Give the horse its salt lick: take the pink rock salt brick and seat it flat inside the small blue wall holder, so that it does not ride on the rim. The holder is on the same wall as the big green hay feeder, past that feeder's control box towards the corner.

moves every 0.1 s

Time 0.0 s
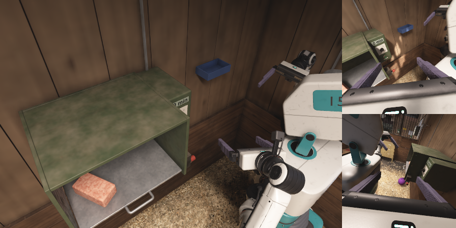C540 R611644458428534439433492574128e677694499 L558645386487546588599505512128e534668287

hold
L489503501499497500500
L472509502498491499500
L456514503497486498500
L445518504496483499500
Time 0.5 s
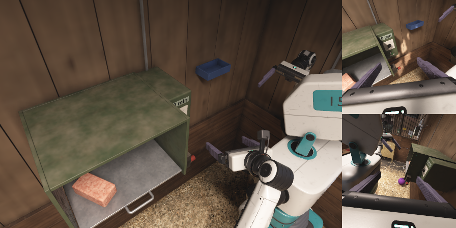C540 R611644458428534439433492574128e677694499 L544649387475550583596503527128e532670289

L438520503495481499500
L434522501495480498500
L432524500496480499500e486512510
L432525499497480500500e497511501
L433526497498481500500e513505489
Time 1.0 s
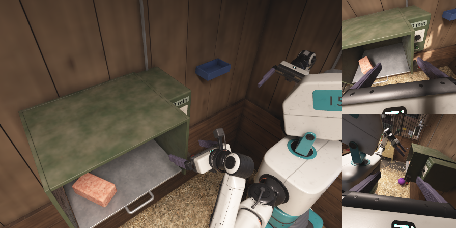C540 R611644458428534439433492574128e677694499 L508662388450557566581504558128e525675293

L434527495498482500500
L435528493499484500500
L436530492500485501500
L437531490501486502500
L439532489502488503500
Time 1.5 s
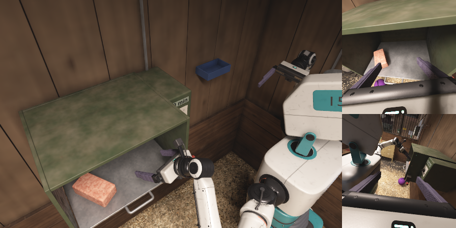C540 R611644458428534439433492574128e677694499 L474678385434557549562505578128e533674287

L440533488502490503500
L441533487503491503500
L441534487503491503500
L442535488503491503500
L447534491503492503500
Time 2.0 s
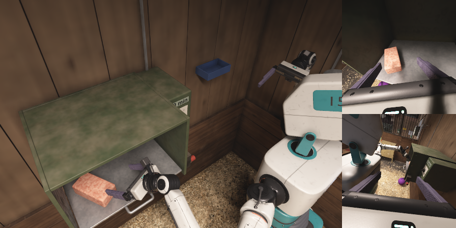C540 R611644458428534439433492574128e677694499 L442697379424551540549503587128e532673287

L453532495503493502500
L462527498503495502500
L471523501502496502500
L482515502
L493507501
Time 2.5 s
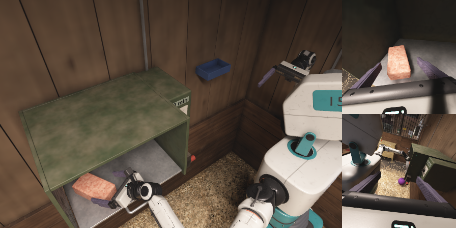C540 R611644458428534439433492574128e677694499 L427709379421548537543501590128e525676293

hold
L500499499
hold
L495504501501500500500
L489510504501499501497
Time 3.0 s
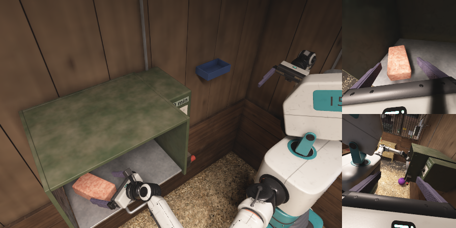C540 R612644457428534439433492574128e677694499 L425710379420548537542501591128e524676294

L484517506
L480522508501499500490
L480522507
L483520507500499500496
L486516506
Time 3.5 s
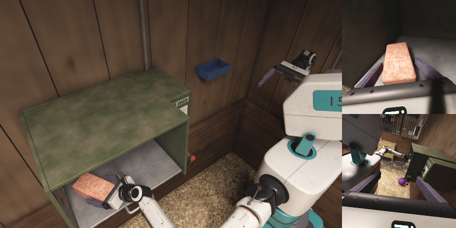C540 R611644457428534439433492574128e677694499 L416721384420547536541500591114e517680300

L490513505
L494508502
L497503500
hold
L500500500500500500460
L501500500500500500460
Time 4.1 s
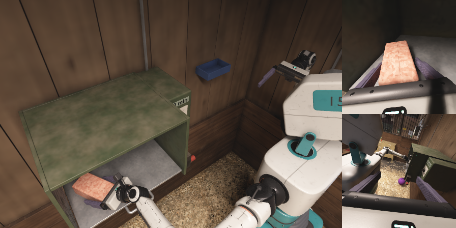C540 R611644458428534439433492574128e677694499 L413724384419547536541500591114e515681303

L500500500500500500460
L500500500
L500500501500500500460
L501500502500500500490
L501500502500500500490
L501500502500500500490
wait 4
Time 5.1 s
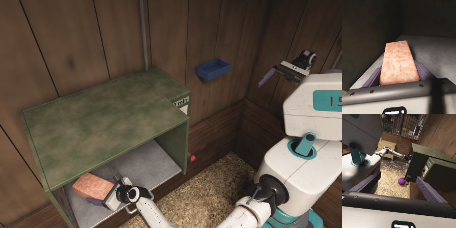C540 R611644457428534439433492574128e677694499 L413724384419547536541500591090e515681303

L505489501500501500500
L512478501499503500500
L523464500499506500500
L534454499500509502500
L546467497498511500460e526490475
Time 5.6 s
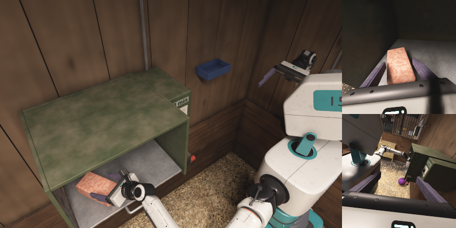C540 R612644457428534439433492574128e677694499 L424710383423548542548502587098e521677297

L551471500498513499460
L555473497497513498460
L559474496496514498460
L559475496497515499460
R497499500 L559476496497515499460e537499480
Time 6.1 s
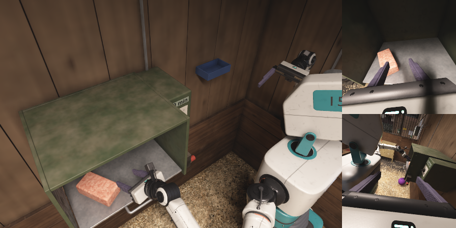C540 R611644458428534439433492574128e677694499 L455694381436551557569505572059e539671283

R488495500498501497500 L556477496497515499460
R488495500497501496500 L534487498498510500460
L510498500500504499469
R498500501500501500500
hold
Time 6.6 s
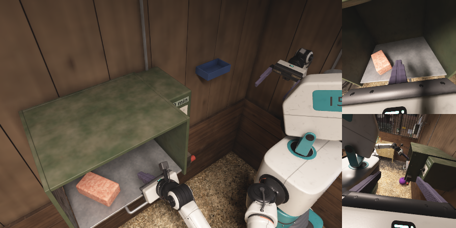C540 R608642458429535439434496575128e675691500 L467689381443552563577506564000e548673279

hold
L490503498501496500540
L479505496501492501540
L470508495501490502540
L466510494502488502540
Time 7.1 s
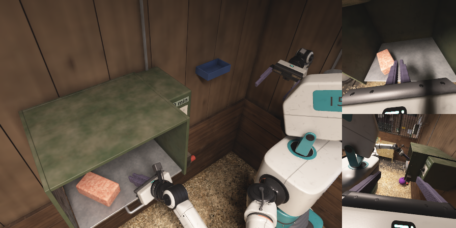C540 R608642458429535439434496575128e675691500 L457692379435550557569506572019e546671280

L463512494503487502540
L462513495503486502540
L462515497503487502540
L464518499503488503540
L467521503504489503536
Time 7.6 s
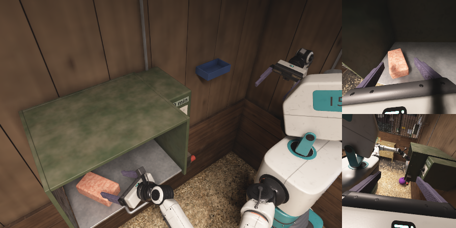C540 R608642458429535439434496575128e675691500 L437701378421545543550504587118e534673286

L470523507504491503512
L472526509503493502500
L474527509503495502493
L475526509502497502500
L477525509501498501500
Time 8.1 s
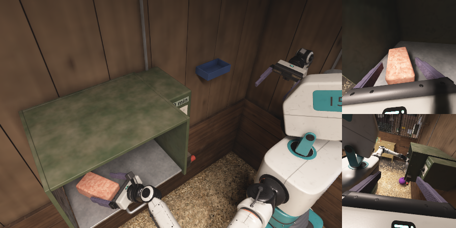C540 R608642458429535439434496575128e675691500 L422715383416540537541501591117e522679295

L480523508501498500500
L484520507501499500497
L488515505
L491511504
L495506502
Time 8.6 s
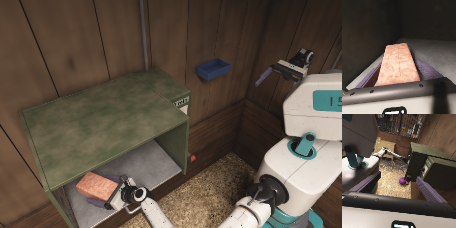C540 R608642458429535439434496575128e675691500 L415724386416539537540500592114e516682302

hold
hold
L501500500500500500460
L500500500500500500460
L500500500500500500460
hold
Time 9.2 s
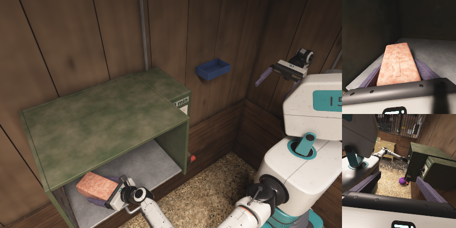C540 R608642458429535439434496575128e675691500 L415724386416539537540500592092e516682302

L500500500500500500460
L500500501500500500490
L500500501500500500490
L500500501500500500490
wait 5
L501496501
L502492501
L504486501
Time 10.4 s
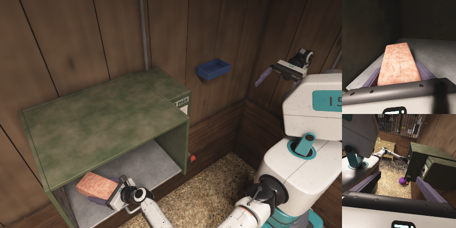C540 R607642458429535439434496575128e675692500 L415724386416539536540500592090e516682302

L507480500500501500500
L510474500500503501500
L511472499
L514472499500502502500
L513475499500503502500
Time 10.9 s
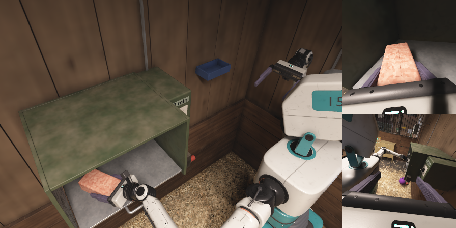C540 R607642458429535439434497575128e675691500 L420716385418542538543501590090e519680299

L511479500
L510485500501502502500
L506488501
hold
L502492500
hold
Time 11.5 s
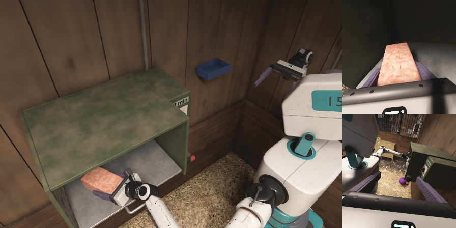C540 R607642458429535439434497575128e675691500 L423712385419542541546501589090e521679296

hold
hold
L502491500
L503490500
L503489500
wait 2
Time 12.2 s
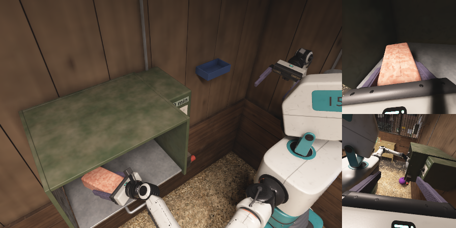C540 R607642458429535439434497575128e675691500 L423711386419542541546501589090e521678296

hold
L509487499500501501500
L516481499500503501500
L523475500500505501500e512499489
L529473500499506501500e516498486
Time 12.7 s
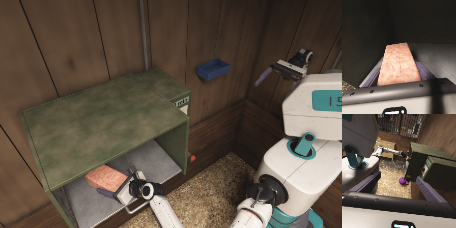C540 R607642458429535439434497575128e675691500 L430706385422544544550502586090e524678293

L535471500499507501500
L540469499499508500500
L546466499499510500500
L551464498498511500500
L555464499498513501500
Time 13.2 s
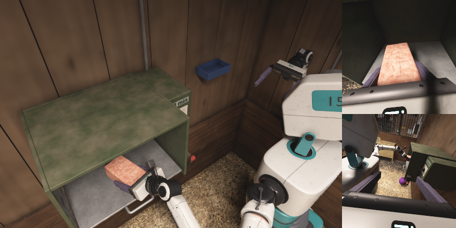C540 R607642458429535439434497575128e675691500 L453693384432549555565504576090e537674284

R500499500 L556465499499514502500
R488494500497501496500 L557466498500514503500e532506485
R475488500494503492500 L557466498501515504500e528514488
R464484501490506489500 L559467498501518505500e526521489
R458482502487509487500 L561468498502520507500e521527491
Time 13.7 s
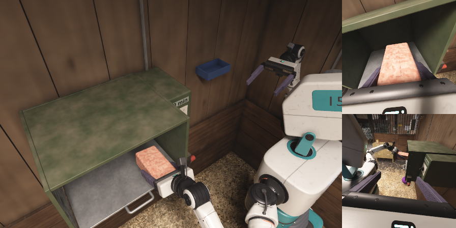C540 R594637458430538439439514578128e668684500 L484678382450547573585510552090e553678277

R458482504485512486500 L562468498503521509500e517532495
R461484505484515486500 L563470499504522510500e511533499
R466486506484516487500 L562471499505523511500e503534503
R471488507484517488500 L561470501506524512500
R475491507484518489500 L557469505506524513500
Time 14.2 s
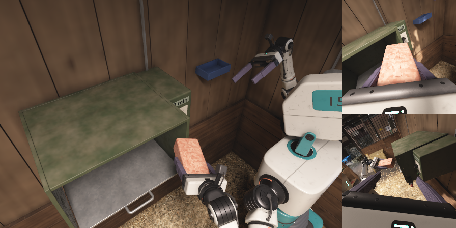C540 R575630461425540448470550581128e659671498 L517664381477535591595527514090e558696276

R478492507484519490500 L553467512505524514500
R481494508484519490500 L545463522505523515500
R483495508484519490500 L537459532505521516500
R485496508485519490500 L523458542505517517500
R487497508485519491500 L511460549505512516500e436465539
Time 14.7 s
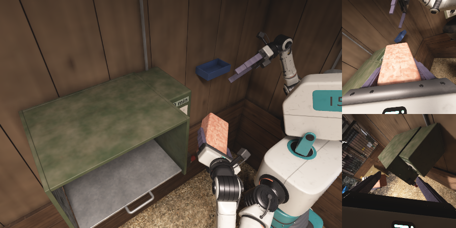C540 R565627465417542464510575566128e659664496 L536647398502528596582555482090e535690285

R488498508485519491500 L503464554504508514500
R490499508486519491500 L500470557504506512500
R492499508486520491500 L501478559504504509500
R493500508486520491500 L503484560503502507500
R494500508486520491500 L504489561502501506500e472482563
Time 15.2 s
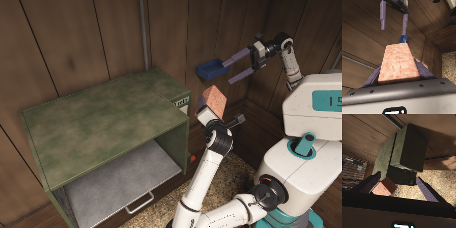C540 R559627469415550483543584534128e659655493 L537638430504527596568570478090e506675318

R495501508486520491500 L504492562502500505500e481484556
R496501508486520491500 L505495561502499504500
R496502507487520491500 L506497558502499503500
R498502507489518492500 L506499554502499502500
R499502505490516494500 L505500548502498501500
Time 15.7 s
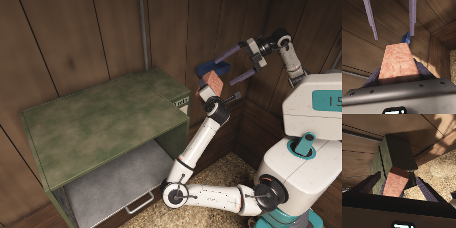C540 R556628474421561499561579495128e656646488 L539639462501527596564574478090e501667349

R500501504492513495500 L505500541502498501500
R500501502495510496500 L505499535502498501500
R500500501497505498500 L503498527
L502496520502499500500
R501499498500500500500 L501494510
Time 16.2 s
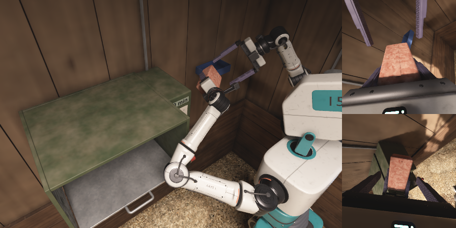C540 R556629476424565504564575481128e654642485 L541643479498528596563575479090e503665365

L501493502
hold
hold
hold
hold
R502499498 L501494496
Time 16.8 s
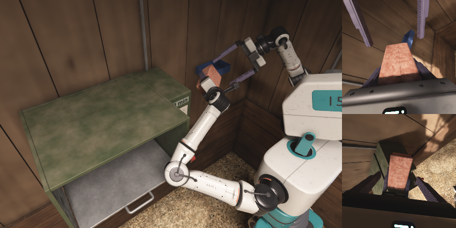C540 R556629475424565504564575481128e654642485 L541642479498528596563575480090e503665366

R503498498
L501495497502500499500
hold
L502494498
L502493498502500500500
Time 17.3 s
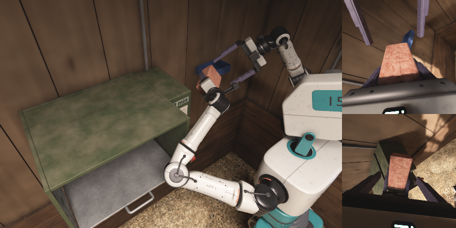C540 R556629475424565504564575481128e654642485 L541642479498527596564574480090e503666366

R498501497
R493505494
R488509493500501499497
R485511494
R485512495500500500490
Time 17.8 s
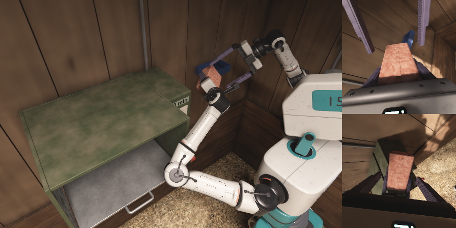C540 R551632473425566505564574481125e651642485 L541642479498527596564575481090e503666366

R488511497
R490509500500500500496
R492507500
R495504500
R499501499
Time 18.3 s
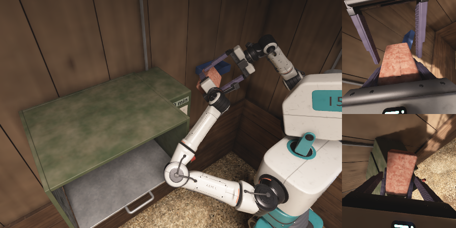C540 R546637473425566504564574481114e648645485 L541642479498527596564575481090e503666366

hold
R502499499501500501460
R501499499501500501460
R501499499500500500460
R501499498500500500490
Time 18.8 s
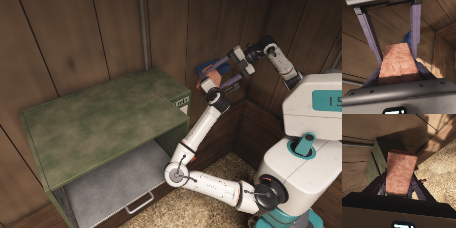C540 R545637473425566505564575481090e648645485 L541642479498527596564575480090e503666366

R501499498500500500490 L501494497
R502499498500500500490
hold
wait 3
L501497499501500500528
hold
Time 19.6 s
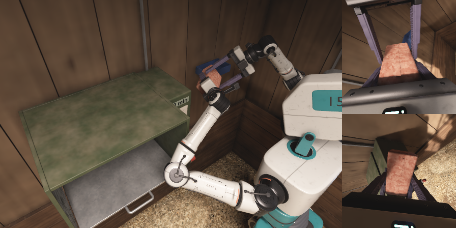C540 R546637473425566505564575481090e649645485 L541642479498527596564575480090e503666366

R501499499
hold
hold
hold
R505490505501502504500 L501503494500500500510
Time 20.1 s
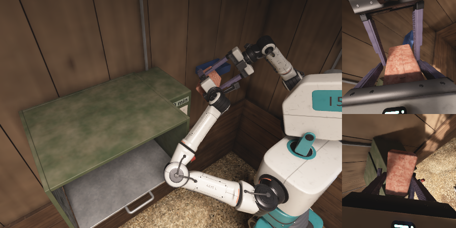C540 R545639473427568504566573480090e648645485 L541641478498526597564575481127e503666366

R508490515501504503500 L498502486
R511491526501506503500 L495501479
R514491533501507503500 L494501474
R517491541501509503500 L493500472
R519490548501510502500 L494499473
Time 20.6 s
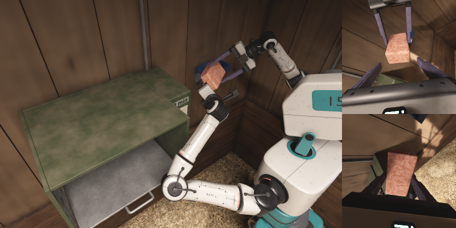C540 R552637491428567515562573472090e653645487 L538642466498526597564575482128e501668355

R521490553501512502500 L495499477
R522490557501513503500 L496500481
R523491559502513503500 L497499486
R524488558502513502500
R523488555501512502500
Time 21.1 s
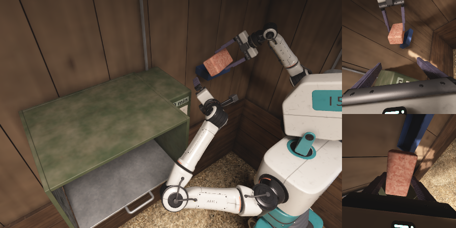C540 R564635524434568532554573458090e658645488 L536642460498526597564575481128e500670347

R520490553502512503500
R517495548502511502500
R514496541502509502500
R510497533502507502500
R507497526502506502500
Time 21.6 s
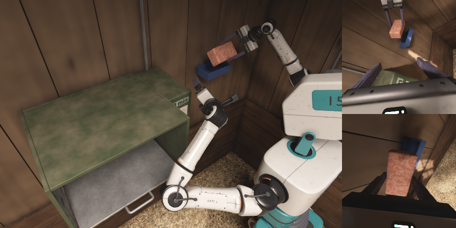C540 R573637549440568542546572448090e657643487 L536642460498526597564575481128e500670347

R504497515502504502500
R500494504
hold
L501499497
hold
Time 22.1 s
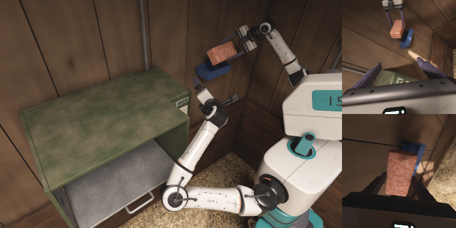C540 R573638552442568544545572447090e655643486 L536642460498526597564575481128e500670347

hold
R501491497503500503500
R500489497 L500500497
R499488497 L500501497
hold
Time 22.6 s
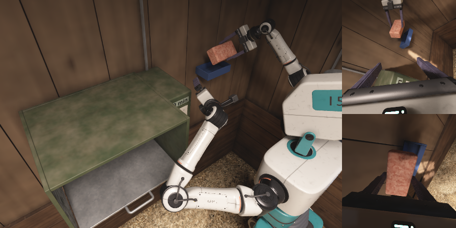C540 R572638551441567544544573448090e655643486 L536642459498526597564575481128e500670347

hold
hold
R502492499
R501495504502501502500
R500499509502502502500
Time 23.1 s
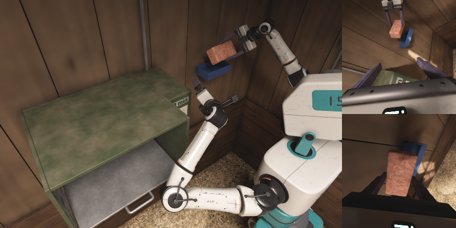C540 R572638553441568545544573447090e655643486 L536642459498526597564575481128e500670347

R499503513502503502500
R498505515502503502500
R498507515502503501500
R498509515501503501500
R498510511501502501500
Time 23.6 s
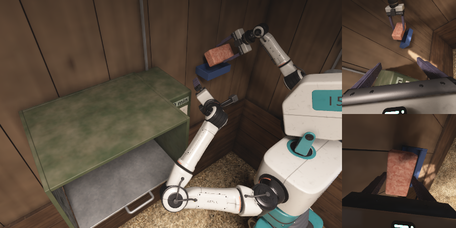C540 R571647562445569547542572444090e651645486 L535642459498526597564575481128e500670347

R498511508501501501500
R496508505501500501500
R496505503501500501500
R496502501
R498499502501500501500
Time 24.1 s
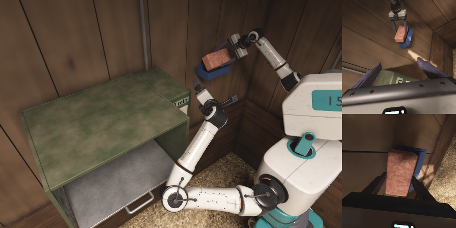C540 R569655565446571546543570443090e649649488 L535642460498526597564575481128e500670347

R500495501
R500492499502500502500
hold
hold
hold
hold
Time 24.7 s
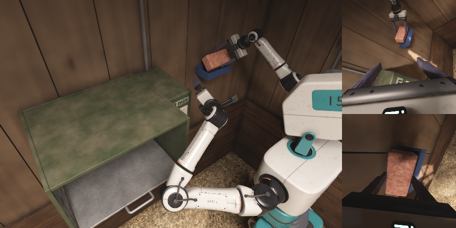C540 R569656565446571545543569442090e647649487 L536642460498526597564575481128e500670347

R500489499
hold
hold
hold
hold
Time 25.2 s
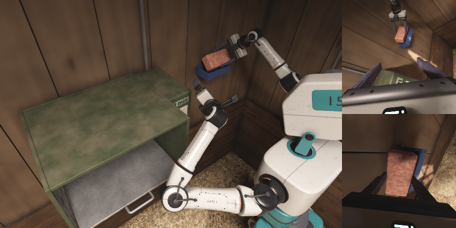C540 R569656565446571545543569442090e647648486 L536642460498526597564575481128e500670347

R500495500
R499500501502500501500
R498502501
R498501500
R499499500
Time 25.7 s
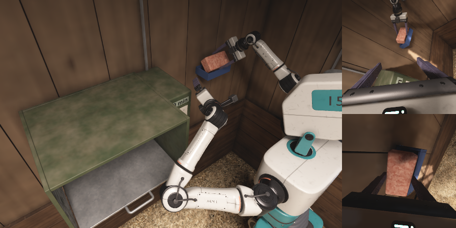C540 R568660566447572545544569442090e647651488 L535642460498526597564575481128e500670347

R500497500501500501500 Le501497498
hold
hold
hold
R501492499
